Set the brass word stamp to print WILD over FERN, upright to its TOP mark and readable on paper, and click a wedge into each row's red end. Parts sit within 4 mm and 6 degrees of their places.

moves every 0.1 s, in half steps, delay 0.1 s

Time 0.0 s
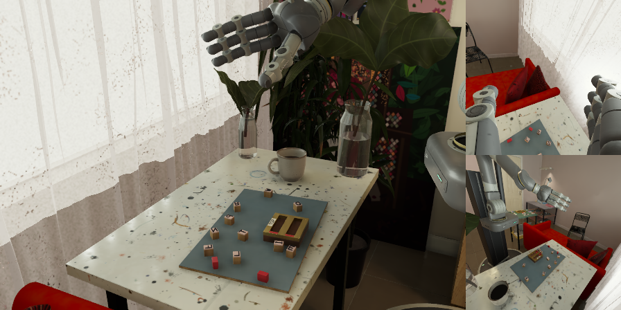C522 R503538464420543458447482583153t500408676i530590678m500590678r470590678e647467475

hold
Ri500503499r500503499
Ri500513494r500513494
Ri500520490r500520490
Ri500527483r500527483
Ri500521485r500521485
Ri500513489r500513489
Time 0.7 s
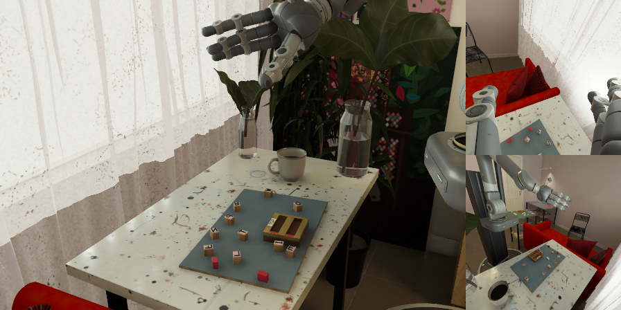C522 R503538464420543458447482583153t500407676i530615665m500590678r470615665e647467475

Ri500507494r500507494
hold
Rt500501500m500499500
R500500500499502497500t500509500m500491500
R497502501496506492500t500512500m500488500
R493504502493512483500t500511499m500489499
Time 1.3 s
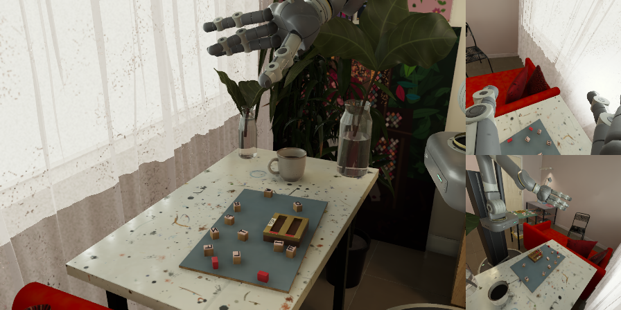C522 R503538464420544459448483584148t500413677i530625657m500584679r470625657e647467474

R488510504490518473500t500509499m500490499
R485516506489522469500t500507500m500489500
R487524506489526469500t500507500m500488500
R488528504489528471500t500507500m500488500
R486530504489528471500t500507500m500488500
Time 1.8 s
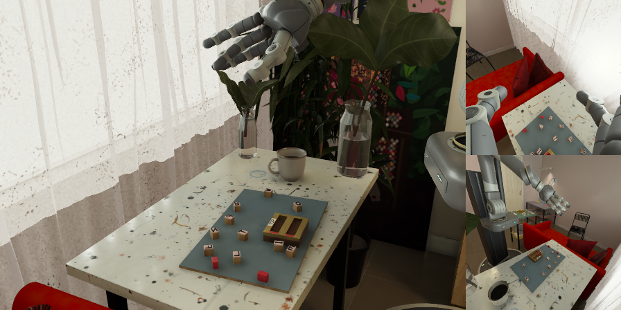C522 R500543465427560469464504593116t500426676i530625657m500566678r470625657e642467473

R486534504491530472500t500508500m500488500
R486538504492530474500t500508499m500488500
R488540504493530477500t500509500m500488500
R487544506495532477500t500509500m500488500
R488546504495532477500t500510500m500488500
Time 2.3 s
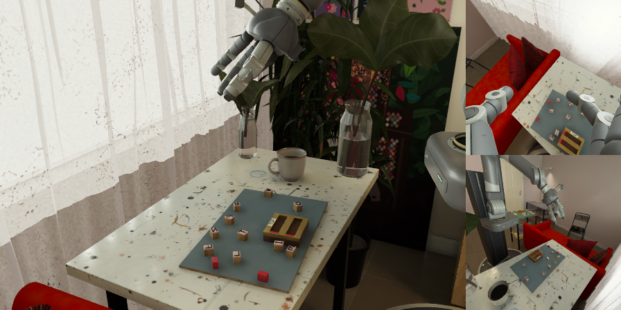C522 R497554467437576483494517598087t500437676i530625657m500547678r470625657e631466475

R489546503494532479500t500510500m500488500
R488548504496532482500t500510500m500488500
R488550504497532484500t500510500m500488500
R488552504499532485500t500511500m500495500
R488558504499536483500t500512500m500495500
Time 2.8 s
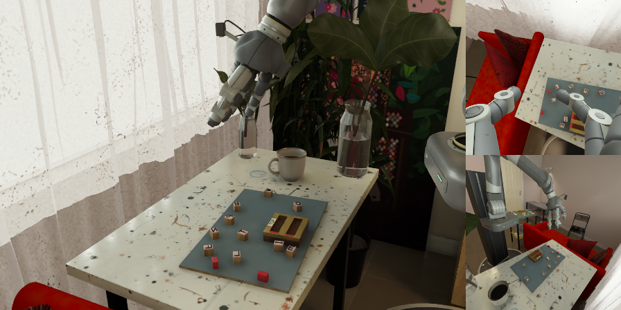C522 R494566468447585495524520595058t500449676i530625657m500531678r470625657e620467479

R486564504501540484500t500512500
R484576503503542484500t500512500m500497500
R484590505503550484500t500513500
R481604506505556485500t500506498i500498502m500490497r500498502
R479612506509558486500t500502500i500500501m500499500r500500501
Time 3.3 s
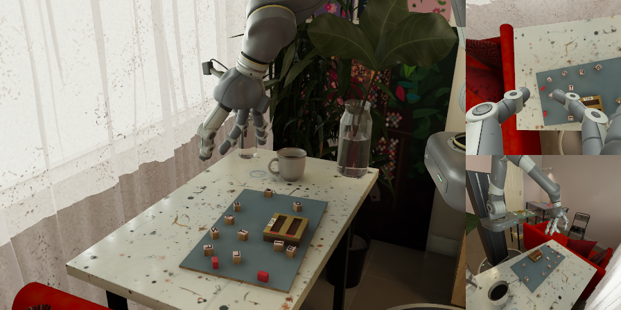C522 R490587469464592514561512578036t500466676i530625657m500526678r470625657e598473480

R482604504511552491500t500505499m500496499e400560445
R488578504510536495500t500513497i500496504m500486495r500496504e436546432
R493552502507524498500t500500501i500499500m500503501r500499500e465534423
R495540503506520500500t500499501i500501499m500508502r500501499e476532420
R493542502507520498500i500503497r500503497e477536423
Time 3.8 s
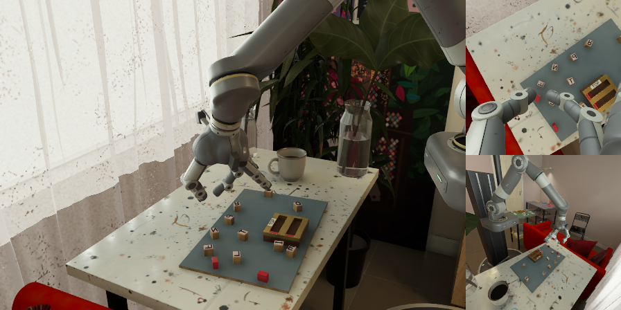C522 R486611471482593532588501547016t500476674i530622660m500515675r470622660e576487465

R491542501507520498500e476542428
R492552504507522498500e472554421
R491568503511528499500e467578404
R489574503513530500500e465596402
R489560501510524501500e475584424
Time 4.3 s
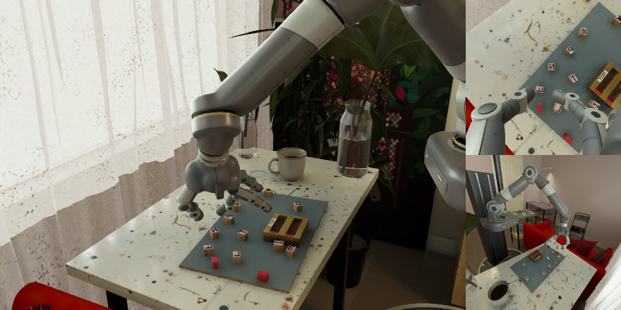C522 R484625472492590542597497526030t500473676i530624657m500525678r470624657e568502443

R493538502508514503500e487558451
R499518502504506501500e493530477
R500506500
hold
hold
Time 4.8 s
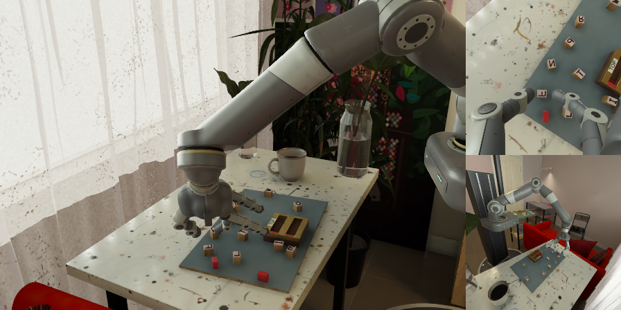C522 R483635472497588548599496513030t500473676i530625657m500525678r470625657e564516431

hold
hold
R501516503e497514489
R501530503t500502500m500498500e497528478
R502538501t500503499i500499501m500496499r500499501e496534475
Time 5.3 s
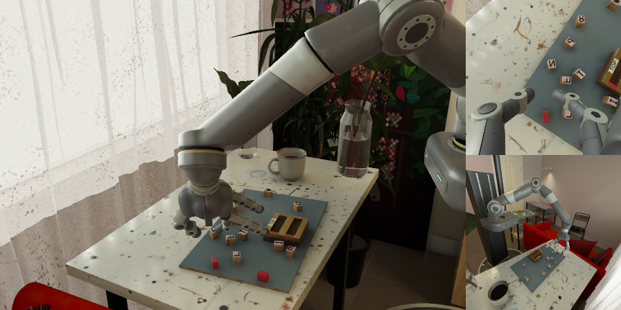C522 R483636473497588548599496513030t500473676i530625657m500525678r470625657e564517430

R501538498t500503500i500501500m500498500r500501500e496536475
R500532500t500505500m500496500e496532480
R500522500m500497501e498522487
R502510501t500504500i500499501m500496500r500499501
Rt500504500m500496500
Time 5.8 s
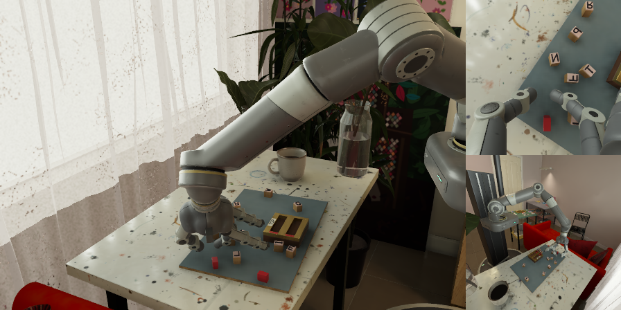C522 R483645473497588548599496513021t500478676i530625657m500521678r470625657e563526424

R499500502t500501500
Rt500504499i500498502m500494498r500498502
R501498503t500495500i500500499m500505500r500500499
R511486510492502499500t500494501e506480508
R525474521482502498500i500503498m500507501r500503498e507458523
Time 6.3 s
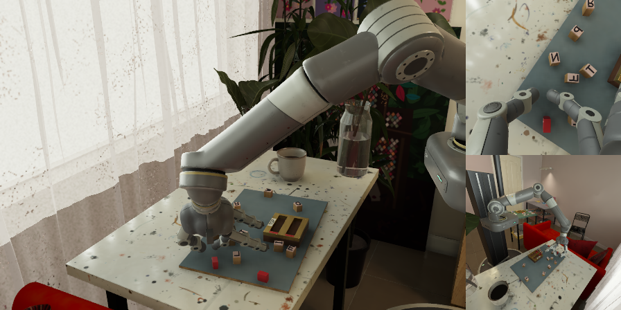C522 R483645473497588547599496513016t500479675i530622659m500518677r470622660e563524425

R542468539470504496500t500497500i500503497r500503497e506430553
R553468549460508495500i500504496r500504496e502412589
R545478542466506495500i500502498r500502498
R530490529476504496500i500501499r500501499
R515498511488502498500
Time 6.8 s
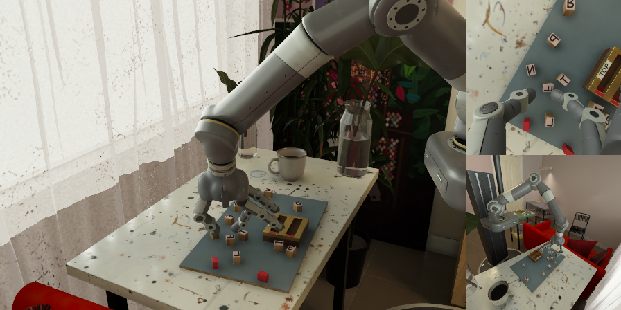C522 R495639483502598521599496510025t500475676i530625657m500523678r470625657e564507443

hold
hold
hold
R500508500
R499518497
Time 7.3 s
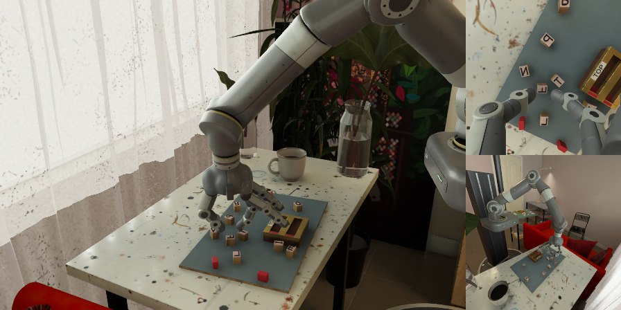C522 R496638484502598518599496509025t500475676i530625657m500523678r470625657e564506444

R499524497
R501524498
R501518498
R500512500
R500506500
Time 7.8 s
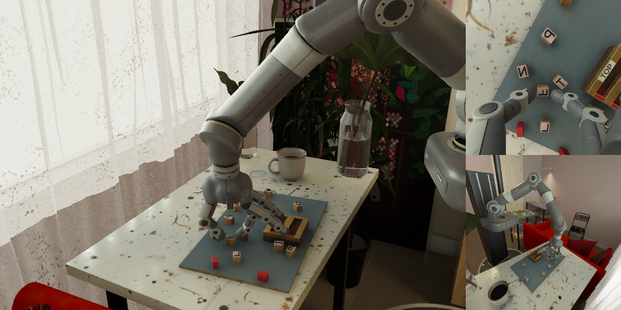C522 R495644483502598518599496509025t500475676i530625657m500523678r470625657e562509443

R500502500
Rt500504500m500496500
hold
R502500501t500504500m500496500
Rt500504500m500495500
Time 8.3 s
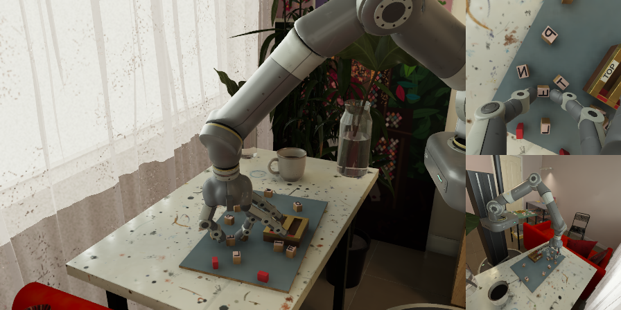C522 R495645483502598518599496509020t500478676i530625657m500520678r470625657e561510443

Rt500502499i500499501m500496499r500499501
Rt500504498i500494505m500492497r500494505
Rt500505498i500493506r500493506
Rt500506498i500492506m500491497r500492506
Ri500492506r500492506
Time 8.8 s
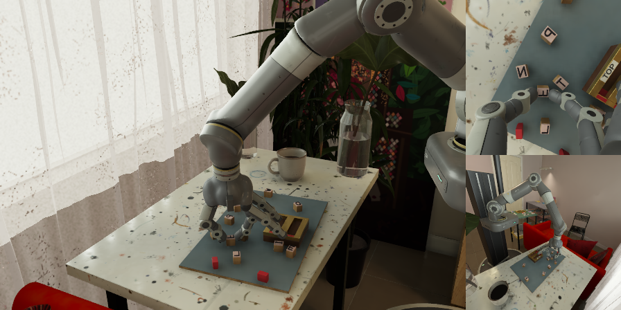C522 R496645483502598518599496509018t500478676i530619661m500519678r470619661e561510443

Ri500492506r500492506
Ri500492505r500492505
R500498500i500492505r500492505
R500484500i500492505r500492505
R502470501498496499500i500492505r500492505
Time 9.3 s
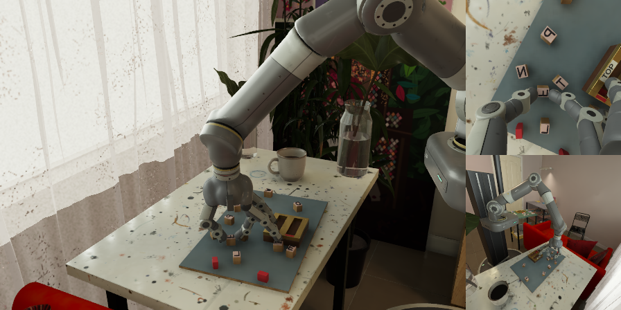C522 R496644483502598518599496509017t500478676i530607670m500519678r470608669e561510443

R509454503498484499500i500492504r500492505
R519444506500470500500i500493504r500492504
R530450510500450500500i500494503
R540466513500432500500
R545482517500424500500r500497501
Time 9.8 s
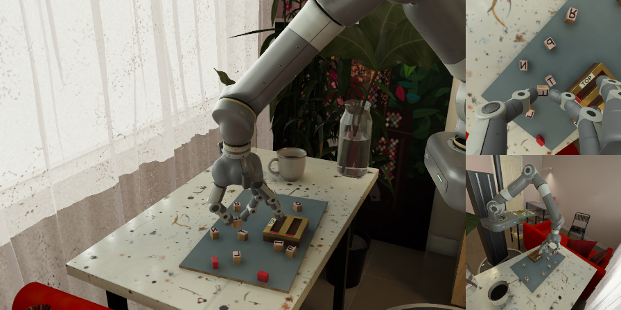C522 R502631485495598517589496546017t500478676i530596676m500519678r470596676e572494450

R547494518500422500500
R547500518500420500500
R545500517501420498500
R545498517501424498500
R543500517498428499500
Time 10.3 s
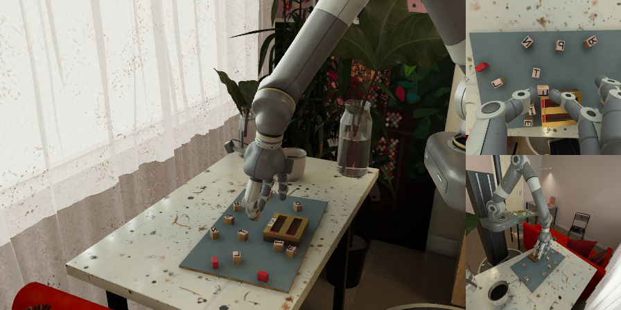C522 R513631489486598511539495592017t500478676i530595676m500519678r470594676e580485464

R539500517498432499500
R535500516498436499500
R535500514498438499500
R535500514500438500500e526490572
R535500514500438500500e527494570
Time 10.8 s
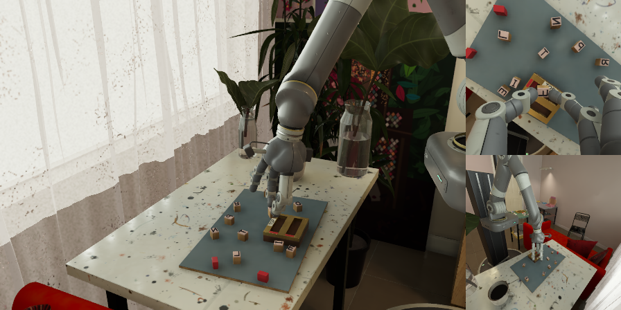C522 R524631494482598500476496597017t500478676i530595676m500519678r470594676e587479484

R535500516498438499500
R535500516498436499500
R535504516498434499500
R537514515501432498500
R533524513500438500500
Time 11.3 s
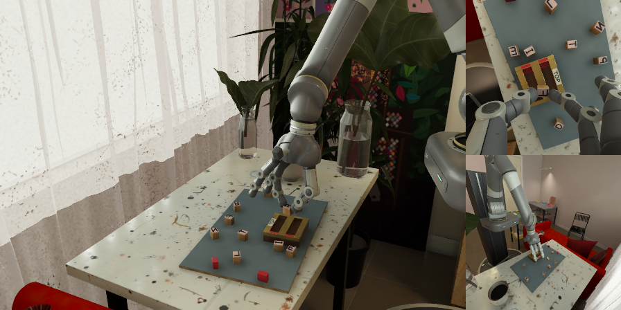C522 R533631497485598489423496564017t500478676i530595676m500519678r470594676e594479502

R524526510498456499500
R515522507498474499500
R506512502
hold
hold
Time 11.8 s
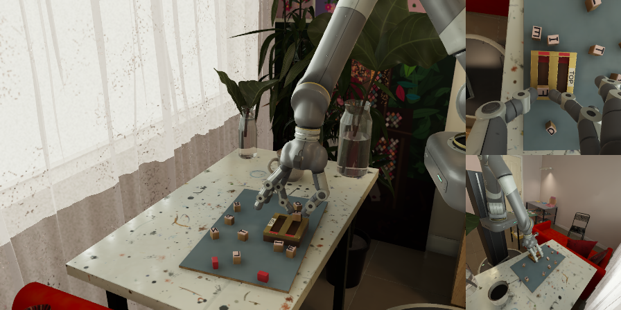C522 R538636499489598485408496539017t500478676i530595676m500519678r470594676e594482512

R501502503
R503506505
R503508505
R501508503
R501508503
R501508503
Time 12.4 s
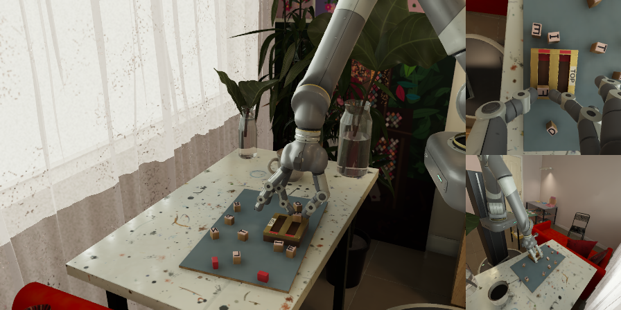C522 R539638500489598485408496539017t500478676i530595676m500519678r470594676e593483513

R501506503
hold
R502500501
hold
hold
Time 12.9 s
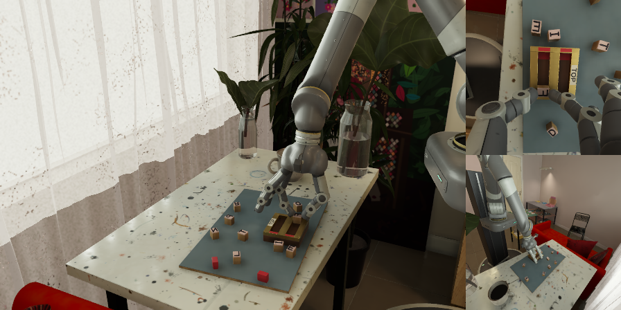C522 R539639501489598485408496539017t500478676i530595676m500519678r470594676e592484513

hold
R500500500503500499500t500503499m500496498
R500500500505500497500t500499500m500499500
Rt500498500m500501500
Rt500497500m500502500
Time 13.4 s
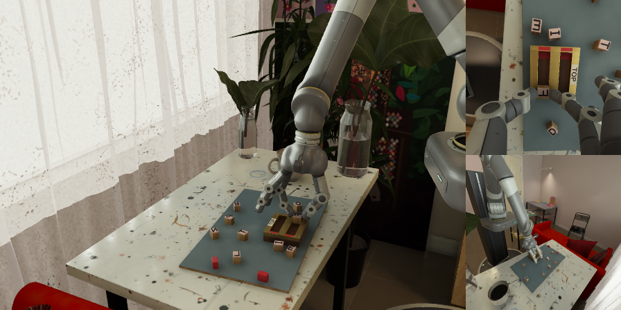C522 R539639501490599487408496539019t500478676i530595676m500520678r470594676e591484512

Rm500502500
Ri500502499m500502500r500502499
Ri500515492m500502500r500515492
Ri500517491r500520489
R500498500t500499500i500516490r500520488
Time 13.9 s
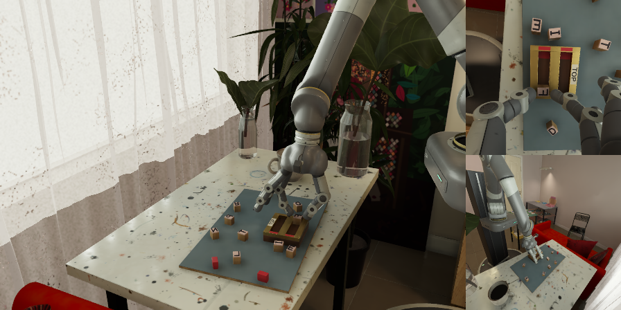C522 R539639501490599487408496539024t500475676i530603672m500522678r470603672e591483511

R501488498500498500500i500514490r500516489
R499476497500496500500i500512491r500511492
R495466490502484501500i500509492
R493466477502468501500r500502498
R489478463501446498500i500504497r500503497
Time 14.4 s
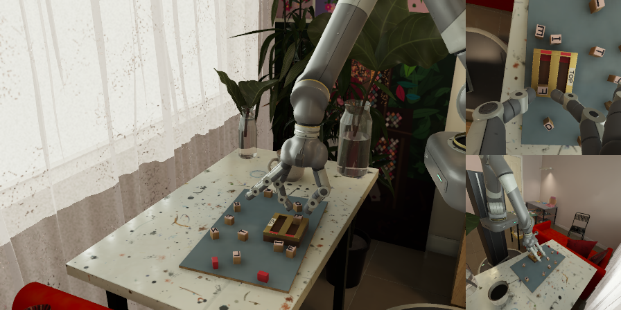C522 R538634499491599487405495530025t500474676i530621660m500523678r470622659e594481509

R485492451501428498500i500504496r500503497
R481498445502420501500t500503499i500503497m500495498r500502498
R482500441502416501500t500502500i500502498m500499500r500503497
R482500439502414501500i500500501m500496499r500502498
R482502441502418501500t500504499i500493506m500493498r500499501
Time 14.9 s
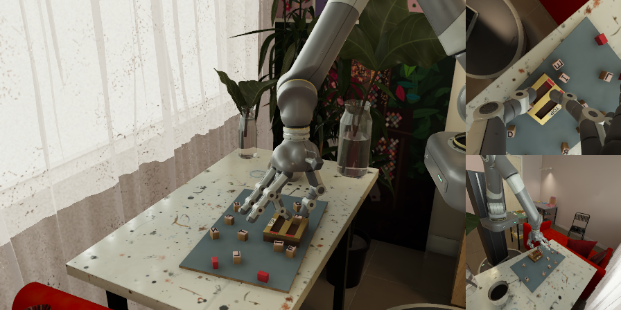C522 R534632483502599487413496452021t500476675i530625657m500521677r470621660e589484509

R485512444501424503500t500500501i500500499m500501501r500505496
R487524451501430503500r500505496
R491528465501450503500t500499501i500506494
R492524478501470503500
R497514491500486500500i500503497m500501500
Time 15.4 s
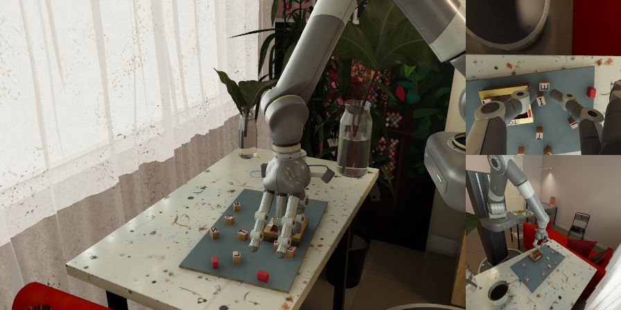C522 R531637472507599491450496414022t500476676i530619662m500521678r470624657e580489508

hold
Ri500503497
Ri500503497
R500500500
R500510500i500505496
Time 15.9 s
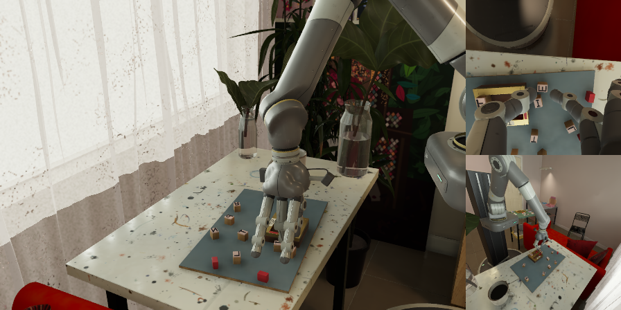C522 R530638471508599491453496412022t500476676i530616664m500522678r470625657e577491508

R501520498500502500500
R499524497i500506495
R498524499i500505496
R501520498i500505496
R501514498
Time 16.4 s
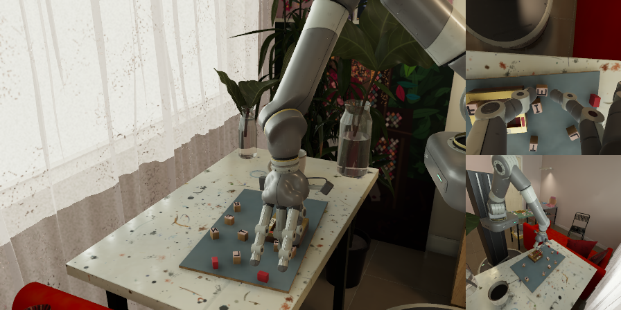C522 R530643471508599491453496412022t500476676i530622660m500522678r470625657e574494508

Re496506505
Ri500502498
Rt500499500
Rt500500499i500502498m500496500
Rt500501500m500495500
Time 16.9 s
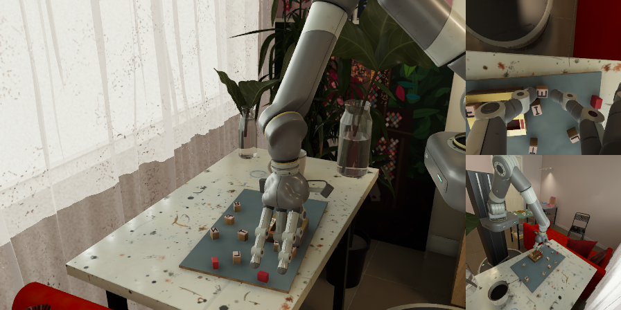C522 R530644470508599492453496412022t500477676i530623659m500522678r470625657e573495508

R500504500t500501500i500502498m500498499
Rt500504499i500500499m500496498r500497503
Rt500505499i500496504m500494497r500493506
Ri500493506r500493506
R499502497i500492506r500492506
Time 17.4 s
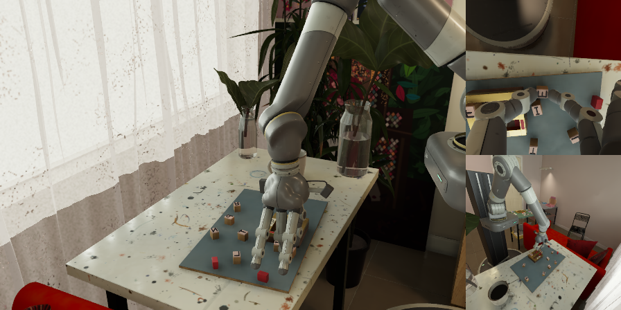C522 R530644471508599492452496412016t500478675i530618663m500517677r470619662e573495508

Ri500492506r500492506
Ri500494504r500492506
R499500497i500495503r500492505
R500488500i500496502r500492505
R501472503499504502500i500495503m500496499r500493504
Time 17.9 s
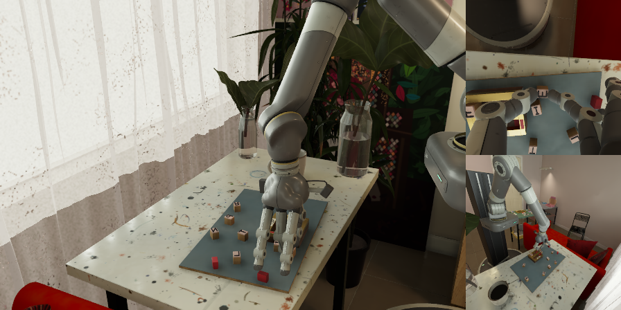C522 R530644470508599491453496412016t500478675i530608670m500517677r470608670e573495508

R503454509500516500500r500495503
R504444518500532500500m500495499r500497501
R508450532500554500500t500504499i500500499
R513466542498572499500
R511484548498580499500t500504499i500500499m500494498
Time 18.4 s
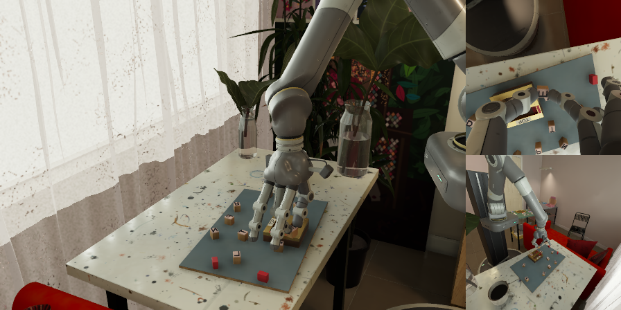C522 R532631477503599489422495438016t500479675i530604672m500518678r470602673e586485507

R513496549501582498500
R513500549501582498500
R514502547500582500500
R514512545500578500500
R512522540500568500500
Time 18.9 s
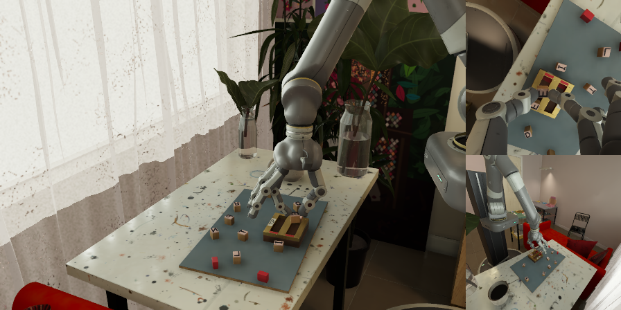C522 R535632490495599490401496512016t500479675i530604671m500518678r470602672e592480504

R508526528500548500500t500504499m500493498r500501499
R504524518502530501500
R502514507502514501500
hold
hold
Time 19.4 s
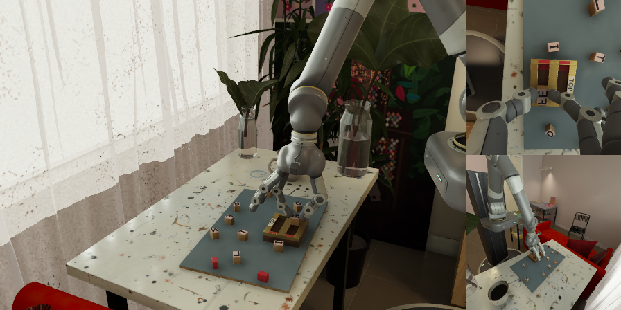C522 R536637495492599492408496538016t500479676i530604671m500517678r470603672e590481503

R501502503500502500500
R501506503500504500500
R501508503
R499508502
R501510503
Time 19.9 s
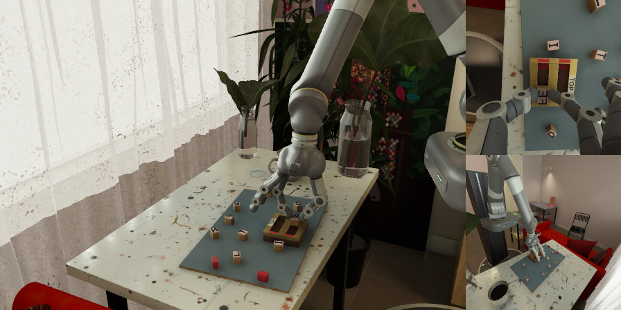C522 R537638495492599492408496540016t500479676i530604671m500517678r470603672e589482503

R501510503
R501506503500502500500
hold
hold
hold
R500502500503500499500t500503499m500497499
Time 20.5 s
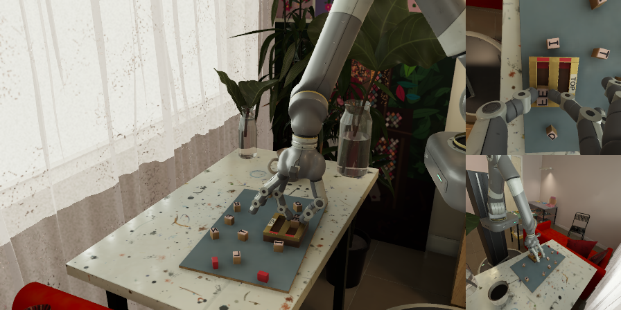C522 R537639496492599492409496540015t500479676i530604671m500517678r470603672e587483504

R500500500505500497500t500501500m500499500
Rt500498500m500502500
Rt500497500m500503500
Rt500496500m500504500
Rm500503500
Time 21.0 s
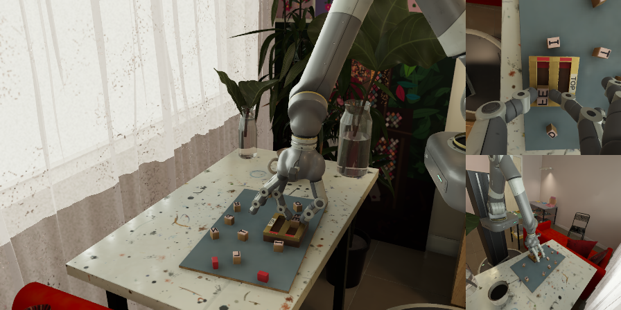C522 R537639496493600494409496540019t500477676i530604671m500519678r470603672e587483501

Ri500508495m500502500r500508496
Ri500514491r500515491
R500498500i500516489m500501500r500516489
R500488500i500512491r500512491
R501476503500502500500t500498500i500507494m500503500r500508494
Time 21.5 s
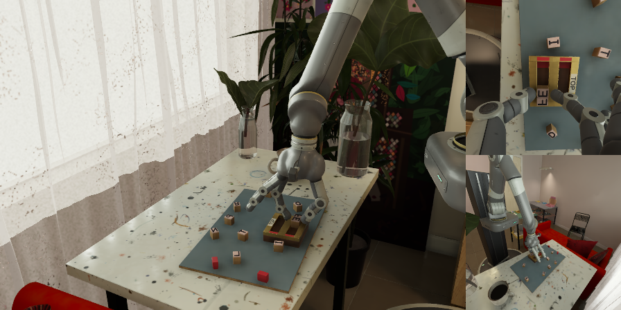C522 R537639496493600494409496540025t500475676i530616664m500522678r470616664e587482501

R499466508498514499500i500505497
R497464516497530501500i500503498r500502498
R493478527497550501500t500499500
R492492537497566501500
R489498540497574501500
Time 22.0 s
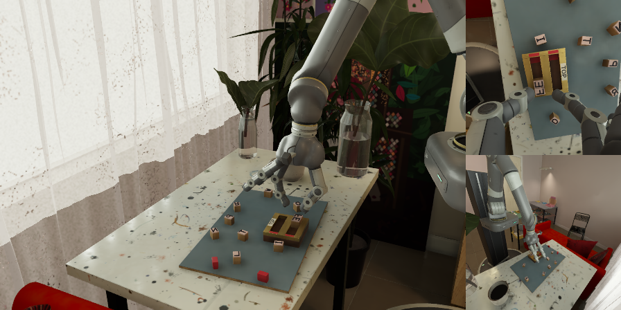C522 R536632500491599495420496560029t500473676i530625657m500525678r470624658e593478499

R489498540499576504500e495500490
R488500542499578504500
R490500543499578504500
R490500541501578504500
R489500540503578505500
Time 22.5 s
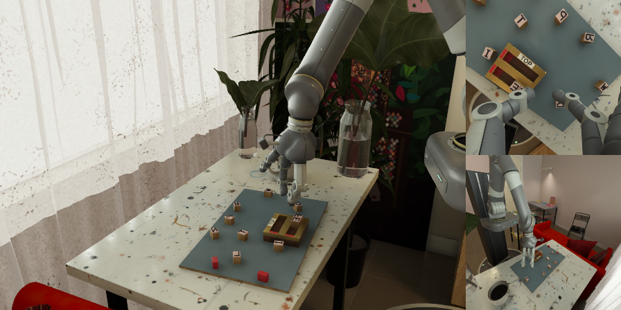C522 R533632511486599501482497598030t500473676i530625657m500525678r470624657e591479496

R488500542503576503500
R488500542503576503500
R489500540503578503500
R487500540503578503500
R487502540504578501500
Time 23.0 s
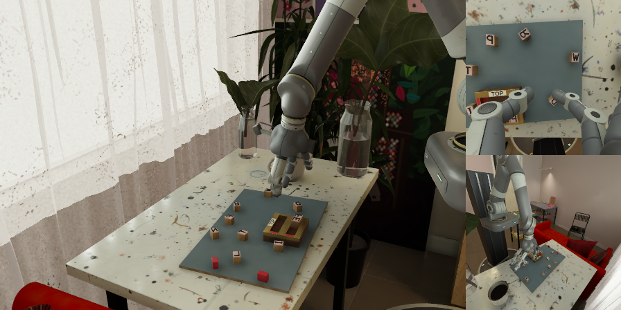C522 R530632523488599512555496583030t500473676i530625657m500525678r470624657e584481486

R486500542506576502500
R486500542506576502500e458532463
R486500542506578502500
R485500544506578502500
R484502541504576499500
